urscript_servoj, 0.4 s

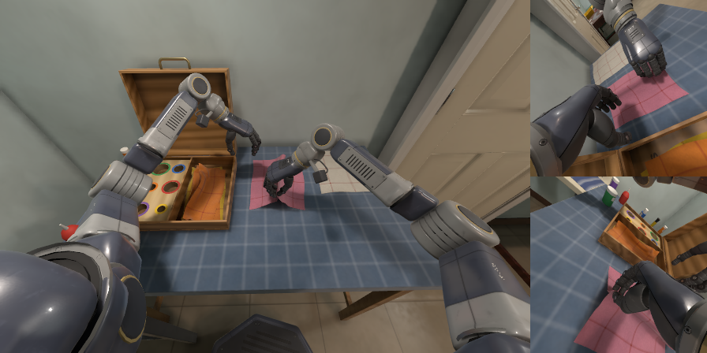R joints 10 75 -71 65 97 -76 -52, 494 74 57, -1 0 -100, -21 98 0, 0, tips 15 45 121, 20 59 124, 4 58 124, -13 56 122, -28 57 109. L joints 38 77 -55 58 91 -91 -55, 592 221 124, 0 0 -100, -31 95 0, 57, tips 15 -11 125, 21 -83 125, 4 -83 125, -13 -83 121, -28 -85 109. Torso joints 471. Base. Head 14 46. Camera 113 21 533, 67 17 -72, 25 -97 0
servoj([0.1663, 1.3064, -1.2446, 1.1388, 1.6951, -1.3310, -0.9042]) # right
rq_move(255) # right
set_thumb([0.015, 0.045, 0.121]) # right
set_index([0.020, 0.059, 0.124]) # right
set_middle([0.004, 0.058, 0.124]) # right
set_ring([-0.013, 0.056, 0.122]) # right
set_little([-0.028, 0.057, 0.109]) # right
servoj([0.6568, 1.3496, -0.9538, 1.0188, 1.5798, -1.5935, -0.9581]) # left
rq_move(104) # left
set_thumb([0.015, -0.011, 0.125]) # left
set_index([0.021, -0.083, 0.125]) # left
set_middle([0.004, -0.083, 0.125]) # left
set_ring([-0.013, -0.083, 0.121]) # left
set_little([-0.028, -0.085, 0.109]) # left
set_torso([0.471])
set_base([0.000, 0.000, 0.0000])
set_head([0.2483, 0.8003])

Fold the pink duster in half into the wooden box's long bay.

servoj([0.1981, 1.2995, -1.2467, 1.2136, 1.6864, -1.3337, -0.8595]) # right
set_thumb([0.016, 0.049, 0.120]) # right
set_index([0.021, 0.054, 0.123]) # right
set_middle([0.004, 0.057, 0.123]) # right
set_ring([-0.013, 0.055, 0.122]) # right
set_little([-0.028, 0.058, 0.109]) # right
servoj([0.5609, 1.3588, -0.9929, 0.9753, 1.5780, -1.5233, -0.9260]) # left
rq_move(95) # left
set_thumb([0.015, -0.009, 0.125]) # left
set_index([0.021, -0.084, 0.125]) # left
set_middle([0.004, -0.084, 0.125]) # left
set_ring([-0.013, -0.085, 0.121]) # left
set_little([-0.028, -0.087, 0.109]) # left
set_base([0.000, 0.000, 0.0001])
